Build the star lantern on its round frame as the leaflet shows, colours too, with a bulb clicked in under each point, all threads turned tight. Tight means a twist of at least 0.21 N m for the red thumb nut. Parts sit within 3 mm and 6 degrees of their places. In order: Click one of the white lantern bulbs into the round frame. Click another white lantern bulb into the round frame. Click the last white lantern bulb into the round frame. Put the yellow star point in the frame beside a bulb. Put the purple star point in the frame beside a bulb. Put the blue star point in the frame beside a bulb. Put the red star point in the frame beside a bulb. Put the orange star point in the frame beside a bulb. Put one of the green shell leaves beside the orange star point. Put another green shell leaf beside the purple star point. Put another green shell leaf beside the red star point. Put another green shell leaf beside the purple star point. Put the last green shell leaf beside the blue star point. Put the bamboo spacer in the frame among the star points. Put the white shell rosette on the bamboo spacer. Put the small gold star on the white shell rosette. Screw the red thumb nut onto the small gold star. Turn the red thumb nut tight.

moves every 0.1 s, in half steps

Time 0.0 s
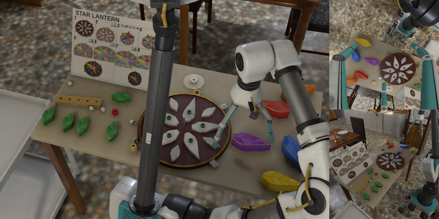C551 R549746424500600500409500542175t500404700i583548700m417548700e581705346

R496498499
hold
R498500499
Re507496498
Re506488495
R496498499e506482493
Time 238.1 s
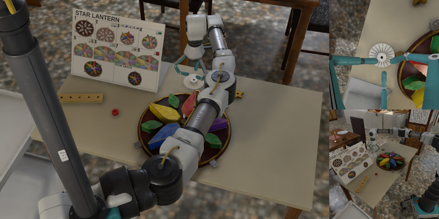C551 R522821548499600499459499409037t500475666i521512667m477513668e536739460

R502544513
R500538506i501500500
R500522500
hold
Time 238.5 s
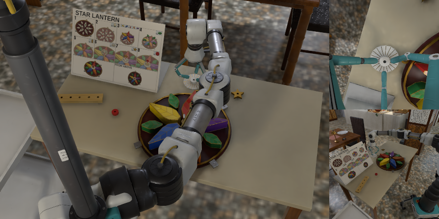C551 R522828551499600500459499409039t500474667i522513667m478513668e532743461

R497498495
hold
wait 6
R498494493
hold
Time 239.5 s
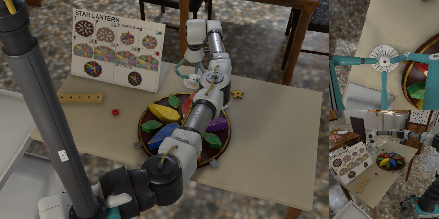C551 R522828551499600500459500409039t500474667i522513667m478513668e533743461

hold
R499496496
hold
hold
R497512495
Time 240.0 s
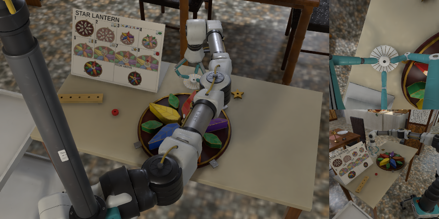C551 R522827550499600500459500409039t500474667i522513667m478513668e533743461

R497526495501502498500
R499532496
R499528496
R499516496500500500500
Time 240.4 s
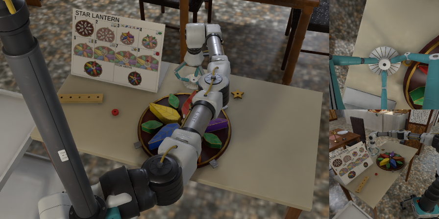C551 R522833550500600500458500409039t500474667i522513667m478513668e532745461

hold
hold
Rt500502500i498499500m503499500
Rt500505500i496498500m504497500
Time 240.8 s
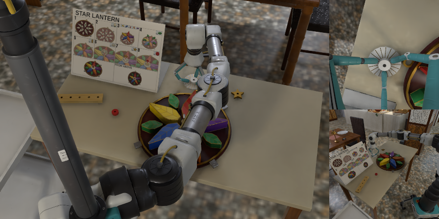C551 R522833550500600500458500409036t500476667i521512667m479512668e531746462

Ri496498500m504497500
Rt500505500i496498500m504497500
Rt500505500i496497500m505498500
Rt500499500i500499500m501500500
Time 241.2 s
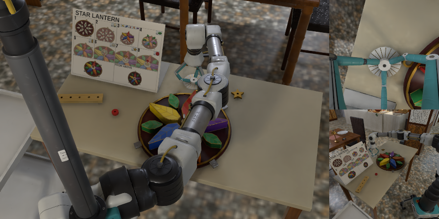C551 R522833550500600500458500409027t500481668i518511668m483510668e531746462

Rt500501499i497498498m503499498
Rt500502498m503498497
Rt500504498i496498498m503498498
Rt500503499
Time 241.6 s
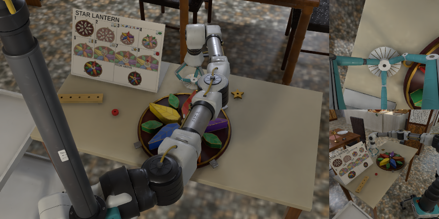C551 R522833550500600500458500409027t500481667i518510667m484509667e531746462

hold
hold
R497470495
R497444495
R497416491
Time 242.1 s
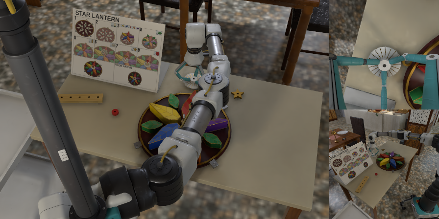C551 R522832550500600500458500409027t500481667i518510667m484509667e532744461

R494408477
R486416442
R480426406
R476440372498502499500
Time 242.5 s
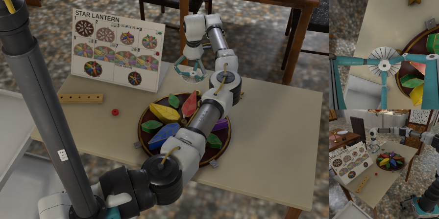C551 R521817544500600500458500409027t500481667i518510667m483509667e543738456

R472446352
R469452340498504501500
R468452336
R468454336
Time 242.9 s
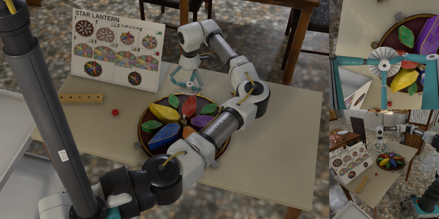C551 R516809519500600501457501410027t500481667i518510667m483509667e560735441

R466454335498502501500
R466464342
R470478351498502501500
R477502391
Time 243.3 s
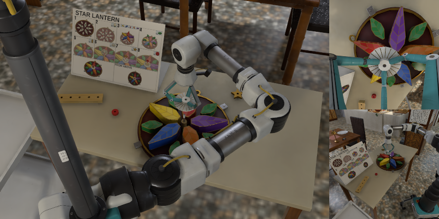C551 R511803494500600501456501410026t500481667i518510667m483509667e571734428

R486524435
R494528473
hold
R499506496
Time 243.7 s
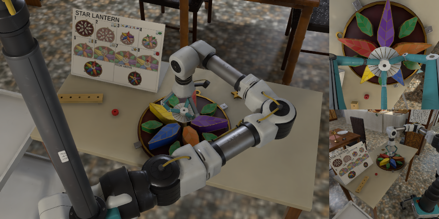C551 R509807486500600500456500410026t500481667i518510667m483509667e573735424

hold
hold
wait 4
R498498499
R498498501
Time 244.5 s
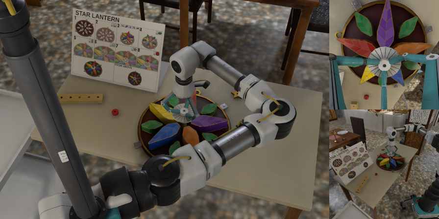C551 R509807486500600499456499410026t500481667i518510667m483509667e573735424

hold
hold
R499496498
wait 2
R499502498501500498500i496498498m502499500
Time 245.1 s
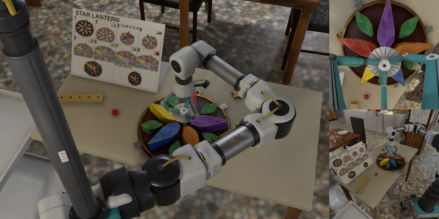C551 R509807486500600499456499410026t500481667i518510667m483509667e573735424

R499506498
R499512498
R499512498501500498500
R499512498
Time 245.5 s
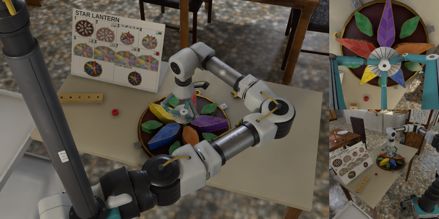C551 R509809486501600500455500410027t500481667i518511667m483510668e573735425

R499510496
hold
R499502498
hold
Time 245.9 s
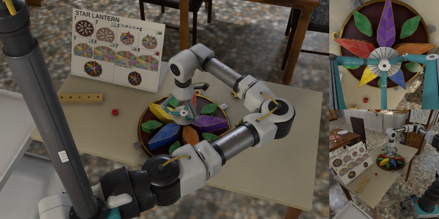C551 R509811486501600500455500410027t500481667i518511667m483510668e573735425

hold
hold
R499508498501498504500
R499518498502498509500
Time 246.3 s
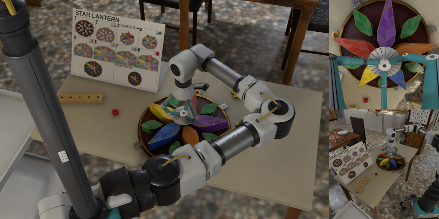C551 R509812486500600500456500410027t500481667i518511667m483510668e573736425

R501528498502498509500m503498498
R501530498
R499530498
R499530498
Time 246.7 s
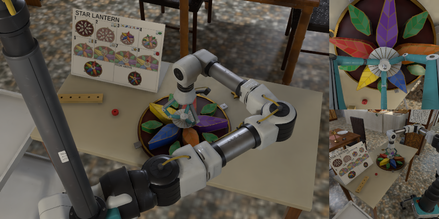C551 R509817486497600500457499410026t500481667i518511667m483509667e574736423

R499524498
R499516498
hold
hold
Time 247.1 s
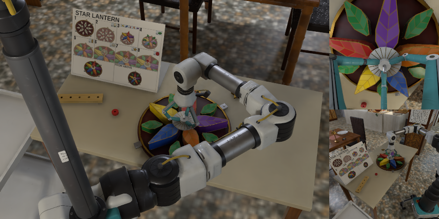C551 R509820486497600500457499410026t500481667i518511667m483509667e574737423

R499498498
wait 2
Rt500501499i498499499m502499499
Rt500499500i499500500m501500500
Ri501500500m499500500
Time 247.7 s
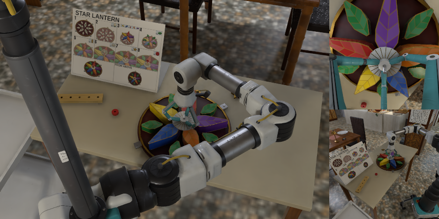C551 R509820486497600500457499410027t500480667i518511667m483509668e574737423

Rt500498500i502501500m498501500
Rt500498500i502501500m498501500
Rt500497500i502501500m498502500
Rm498502500
Rt500498500
R499482498
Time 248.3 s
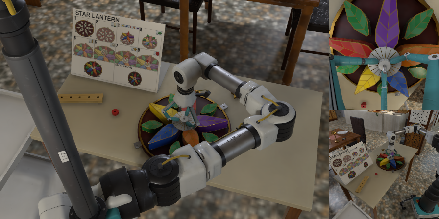C551 R509820486497600500457499410035t500476667i521512667m479512668e574737423

R496454499
R498424499t500495500i505502500m495503499
R502404501
R523416515501504498500m496502500
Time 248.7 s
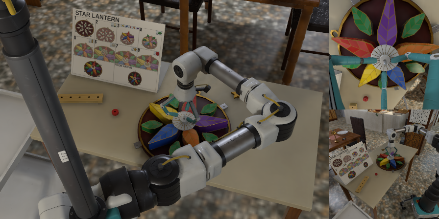C551 R509811486497600501457499410044t500472667i525514667m475514667e574736423

R554448537501508498500i501501500
R584490561499510498500
R605524575499512498500
R613544582499512498500
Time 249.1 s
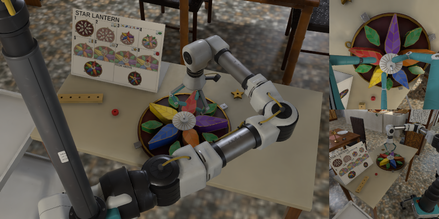C551 R520806495497600500452499412046t500471667i526515667m474514667e574735422

R615552583501514498500
R616554581501514498500
R614554580501514496500e484504526
R614554580501514496500
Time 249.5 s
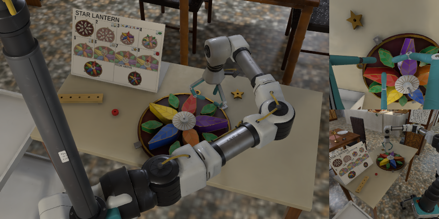C551 R540815508498600499446498416046t500471667i526515667m474514667e573737425

R615554583503514497500
R612552580503514497500
R605550573503512497500
R588540562503510497500
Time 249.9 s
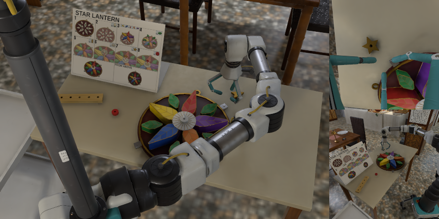C551 R559825522499600499439498421046t500471667i526515667m474514667e567739433

R563528546501508496500
R540516527
R519506512
R506500502502502499500
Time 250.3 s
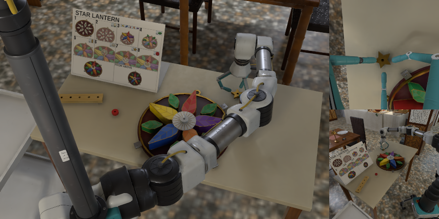C551 R568829529500600499436499423046t500471667i526515667m474514667e561741440

hold
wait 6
R499496496
hold
hold
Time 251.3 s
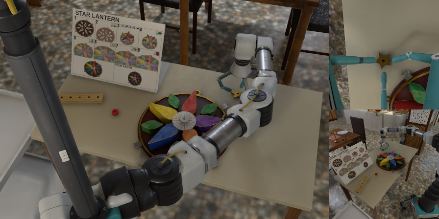C551 R568829529500600500436500423046t500471667i526515667m474514667e562741439

R499510496
R499522496
R499530496
R497526497
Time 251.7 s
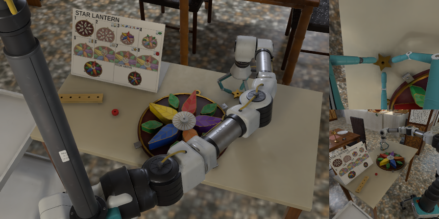C551 R568832529500600500436500423046t500471667i526515667m474514667e561742440

hold
hold
R499498498
Rt500502500i498499500m503499500
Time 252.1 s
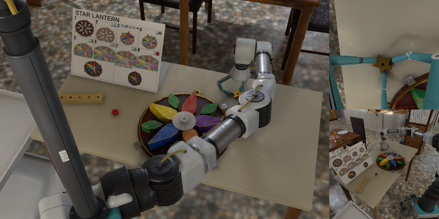C551 R568835529500600500436500423046t500471667i526515667m474514667e561743440

Rt500505500i496498500m504498500
Ri496498500m504498500
Rt500505500i496498500m504498500
Rt500505500i496497500m504498500
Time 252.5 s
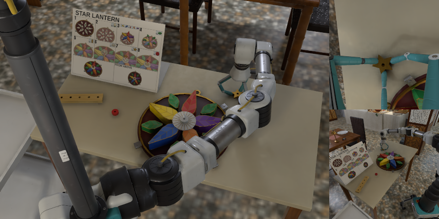C551 R568835529500600500436500423035t500477667i521512667m479512668e561743440

Rt500499500i496497500m500499500
Rt500501499i499499499m501498499
Rt500504497i497498497m504497497
Rt500506498i498498498
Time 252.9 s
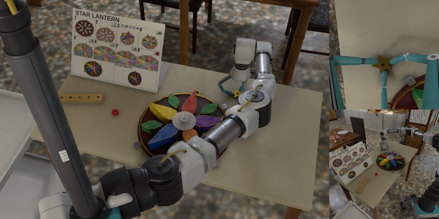C551 R568835529500600500436500423032t500477667i519512666m481512666e561743440

hold
Rm502497499
Ri498497499
Rm502496499
hold
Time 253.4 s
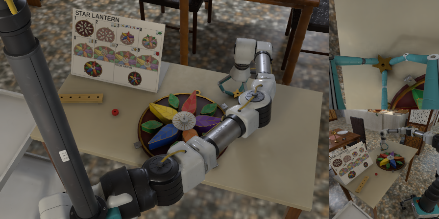C551 R568835529500600500436500423031t500477667i518512666m482512666e561743440

hold
R495470494
R488444490
R463424470500504500500
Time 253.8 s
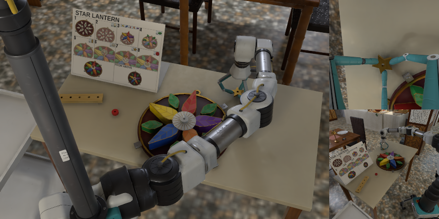C551 R568832529500600500436500423031t500477667i518512666m482512666e562742439

R433424446500508500500
R404430425500512500500i499497499m501496499
R386436414500514500500
R376442406500514500500
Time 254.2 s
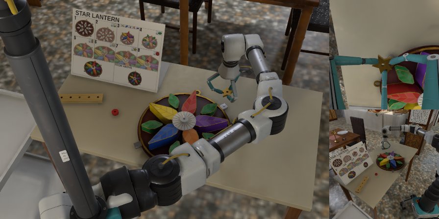C551 R552819517500600501431501428031t500477667i518512666m482512667e570737430

R372444403499514502500
R371446401498514501500
R372446403498514501500
R372446403498514501500
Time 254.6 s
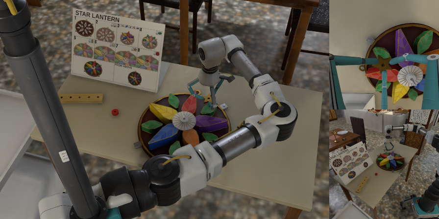C551 R531810502501600501425501433031t500477667i518512666m482512667e574736423

R374448406498514501500
R380460407498514501500
R391476417499514502500
R424502440
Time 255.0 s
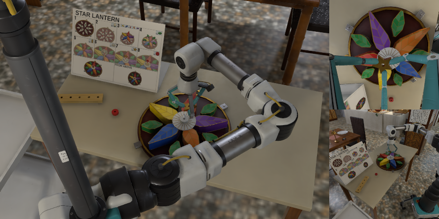C551 R512805487501600501420501440031t500477667i518512666m482512667e574735423

R458522466
R485524487
R495516494498500501500t500505498i500496500m500496500
hold
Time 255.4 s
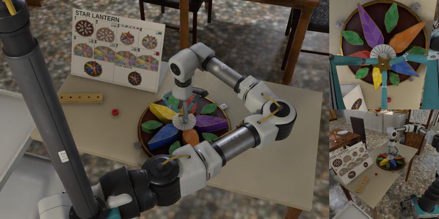C551 R509808485500600501420500441031t500477667i519511667m481511667e574736423

R499498498
hold
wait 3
R499498498499500504500
R499500498498498506500
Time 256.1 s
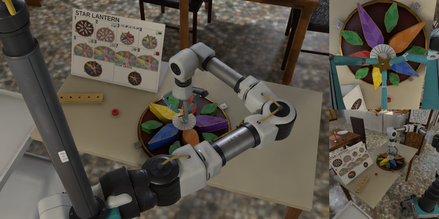C551 R509808485499600500420500441031t500477667i519511667m481511667e574736423

R499502498498498506500
R499504498
R499508498499500502500
R499510498
